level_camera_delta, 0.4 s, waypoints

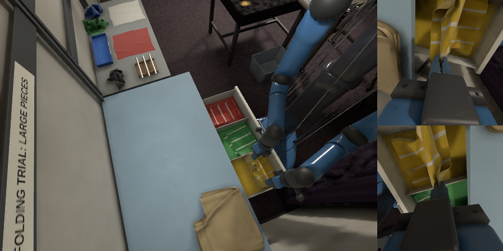R 323 967 239, -14 96 -23, -93 -20 -30, 3. L 372 953 106, -22 98 3, 92 19 35, 9. Base. Camera 1826, -4 91 41, 100 4 0

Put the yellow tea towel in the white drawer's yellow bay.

R420585471498501506497 L421586471497499507497 B500500500
